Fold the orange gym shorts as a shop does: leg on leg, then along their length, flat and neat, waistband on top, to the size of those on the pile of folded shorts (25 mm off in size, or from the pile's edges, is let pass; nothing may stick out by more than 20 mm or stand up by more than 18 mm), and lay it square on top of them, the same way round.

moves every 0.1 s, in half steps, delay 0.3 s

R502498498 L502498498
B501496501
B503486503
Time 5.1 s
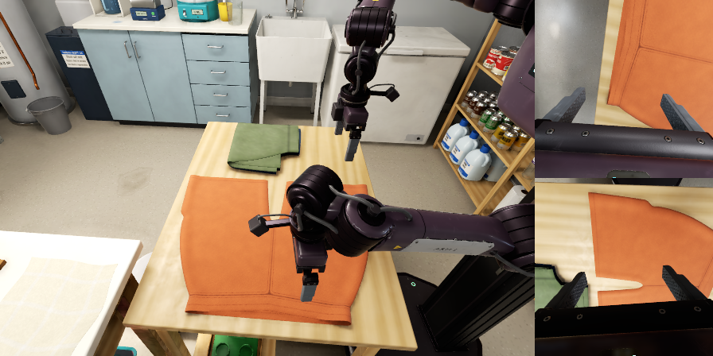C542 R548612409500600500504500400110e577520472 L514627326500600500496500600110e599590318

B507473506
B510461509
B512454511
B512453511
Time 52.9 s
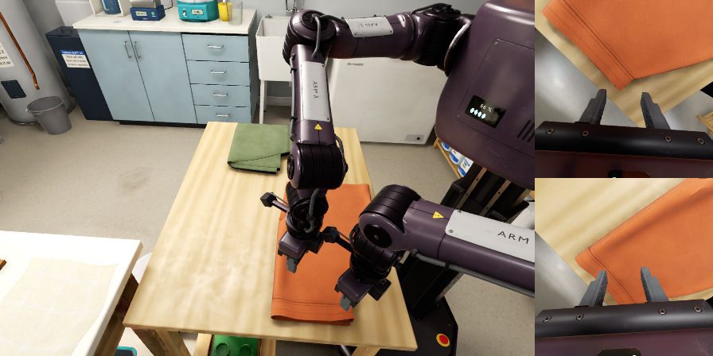C542 R514644341502600505553494584051e518543405 L543649322503600506574494567050e593554272

R487514478503478499500 L500510500503464497504
R489516479503478499500 L499512502503464497500
R490516479503476499503 L499512504503464499505
R491516484504476499500 L499512502503466499500
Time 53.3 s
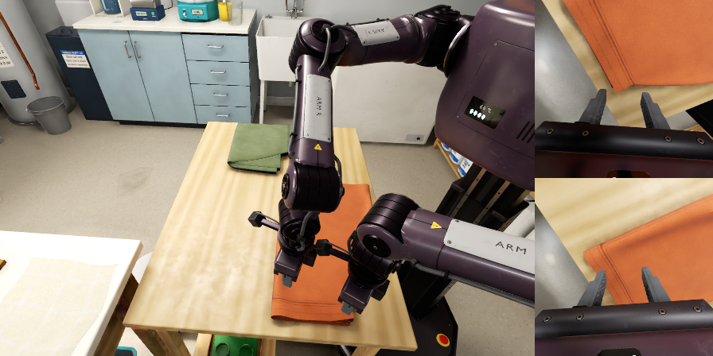C542 R510647335502600509537491592051e521544395 L543651322503600509552491585050e594557272

R493518485504478499505 L501512503503466497500
R493518485503480499500 L501512503503466497500
R494518487503480499500 L501512503503470499500
R497518490503486499500 L499512502502480501500
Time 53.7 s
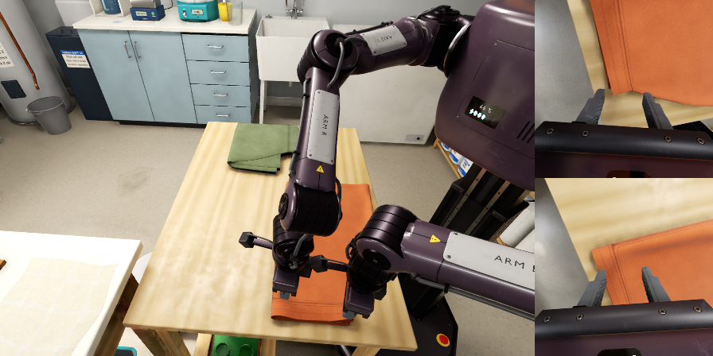C542 R508651330502599512520488597051e525547386 L542654322502599512527488595055e595561271

R497518490500494500500 L502512501500490500500
R498516493 L502512501
R501516496 L499510502500500500500
R499514496 L501510503
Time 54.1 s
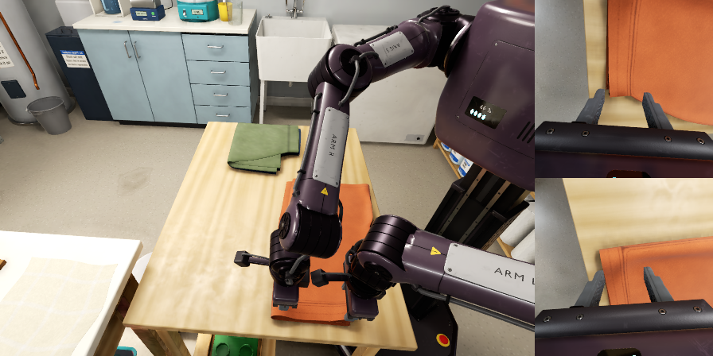C542 R506656327501599514508486599056e530550379 L542657322501599514508486599055e597564271

R501514496 L501510503
R503512499 L502508501
R502510501 L502506501
hold
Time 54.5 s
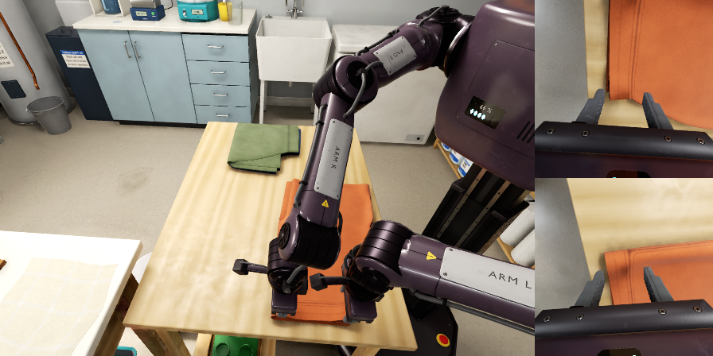C542 R506659325501599514508486599056e533554376 L542660322501599514507486599055e597566272

hold
hold
hold
hold
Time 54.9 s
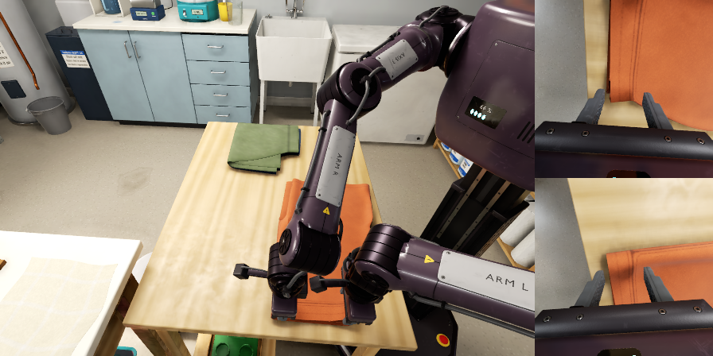C542 R506662324501599514507486599056e534556374 L542662322501599514507486599055e597567272

R502498505
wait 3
R502502505 L501504503
R504506506 L501508503
R505512504 L501512503
R503514503 L499514502
R503516503497500501500 L500518500498500499500
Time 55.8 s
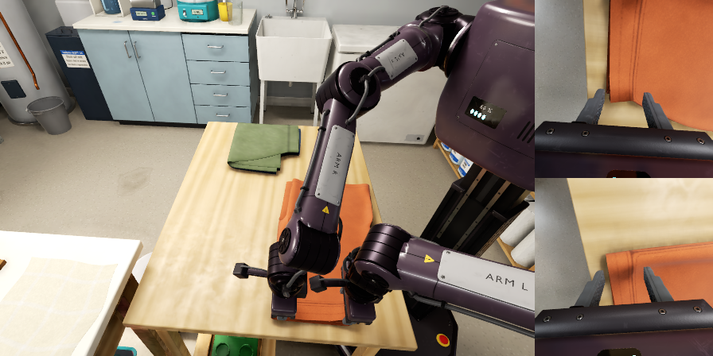C542 R505662325501599514508486599056e534556375 L542662322501599514508486599055e597567272

R502518505 L500518500
R502516505 L501518503497500501500e492504510
R503514503e513528494 L501516503e493502512
R505512504498500499500e510528495 L499512502
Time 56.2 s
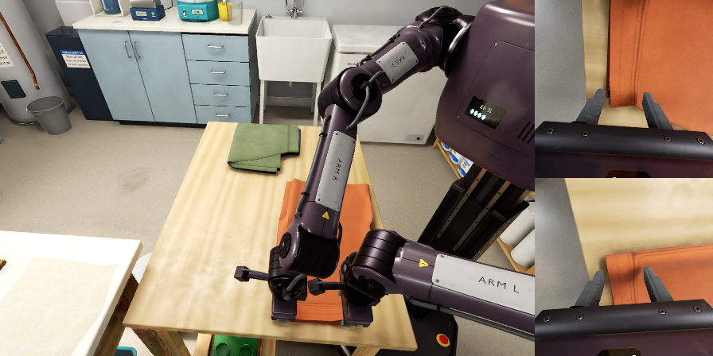C542 R506665325501599513508487599056e535559374 L541665322501599514508486599055e596569273

R502510505e510522495 L502510501
R502504505
hold
hold
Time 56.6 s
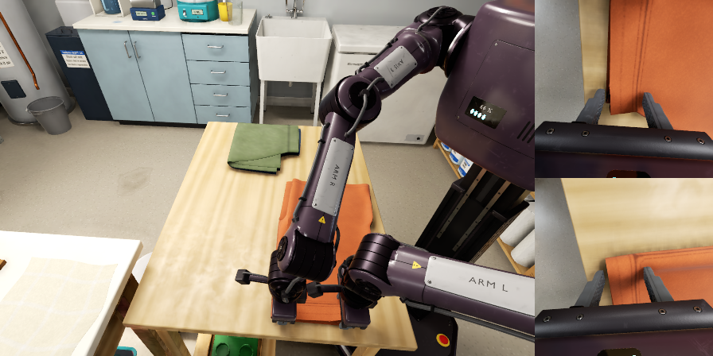C542 R506669325501599512508488599056e536563374 L541669322501599513508487599055e595569275

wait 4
L502498501
hold
hold
hold
R503500503 L502500501
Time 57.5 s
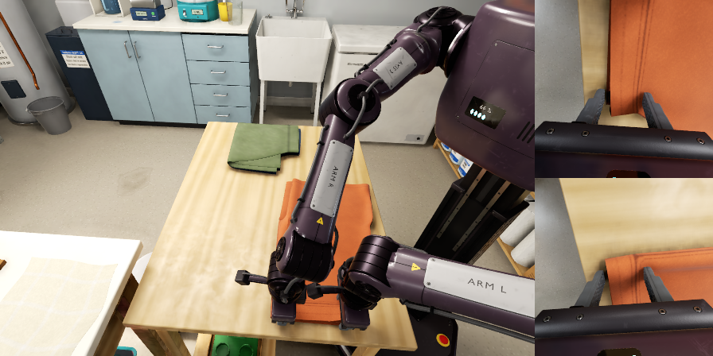C542 R506670325501599512508488599056e536564374 L541670322501599513508487599055e596570275

R502504505 L502502501
R504506506 L501504503
R504504506
R502504505 L501500503
R502504505 L502502501
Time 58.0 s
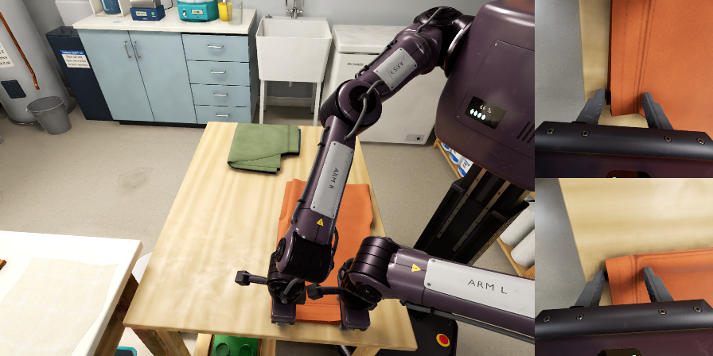C542 R506671325501599512508488599056e537564374 L541670322501599513508487599055e596570275

R505504504 L502504501
R505504504 L501504503
L501504503
L502504501
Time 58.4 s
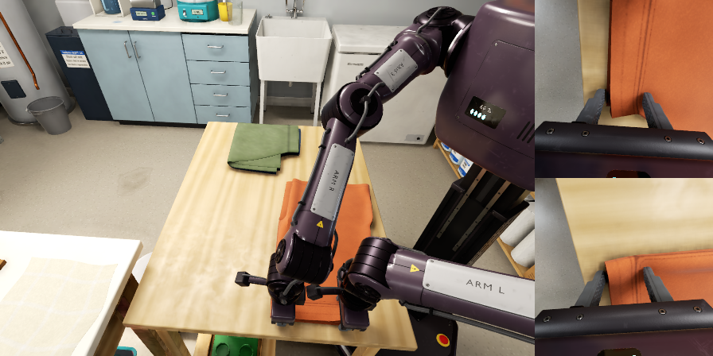C542 R506672325501599512508488599056e537565374 L541671322501599512508487599055e596570275

hold
L502502501
hold
L502504501
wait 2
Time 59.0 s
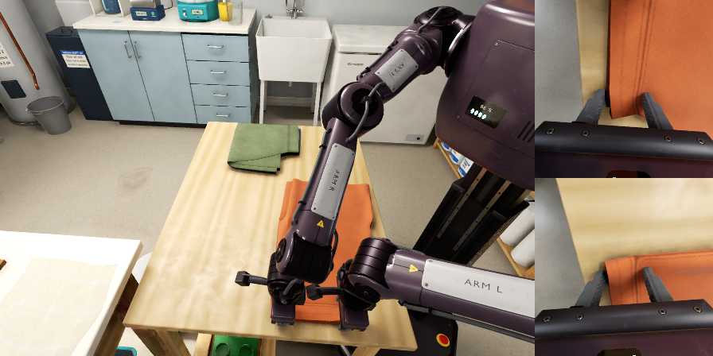C542 R506672325501599512508488599055e537565374 L541672322501599512508488599055e595571275

R504504506502500501496 L501502503500500500494
R505504508 L502502505503500499500
R505504510503500499491 L502502507503500499490
R506502513504500499500 L503502510504500499500
R505502515504500499486 L502502511504500499494
R505502515504500499500 L502502511504500499500
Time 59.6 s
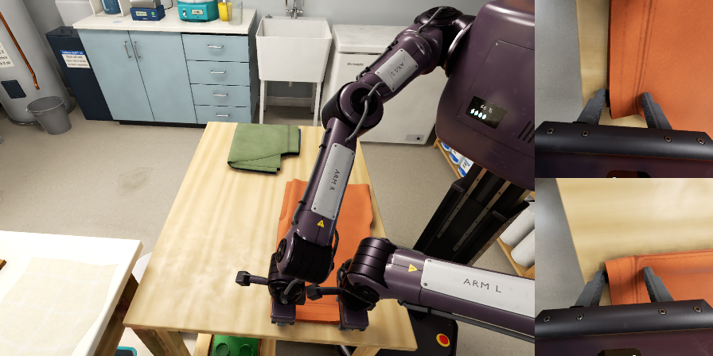C542 R506672325501599512508488599056e537565374 L541672322501599512507488599047e595571276

R505502515506500500492 L502502511504500499494
R505502517 L504502512506500500500
R505502517506500500495 L502502511506500500495
R504502518507500498500 L504502512506502500500
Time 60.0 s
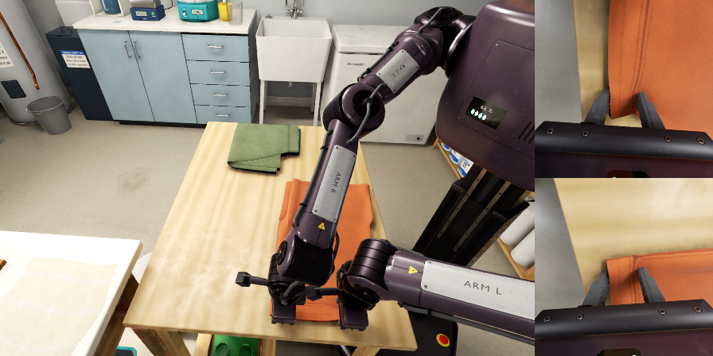C542 R506672326501599514508486599037e538566373 L541672323501599514507486599035e595571276

R505504517507500498494 L502502511506502500494
R504504518506500500500 L502502511507500498500
R504502518506500500494 L502502511504500499495
R506500519 L502502513503500499500
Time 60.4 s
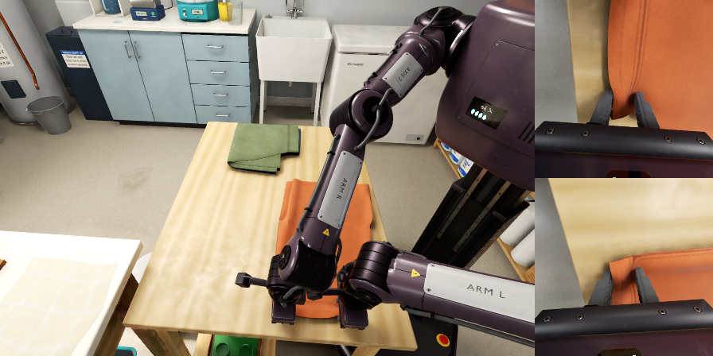C542 R506672327502598518508482598027e541567371 L541672324501598518508482598027e596572275

R506500517502500501494 L502502511503500499494
R505500517 L502500511
R503500516500500500495 L502500507500500500495
R503500514 L502502505
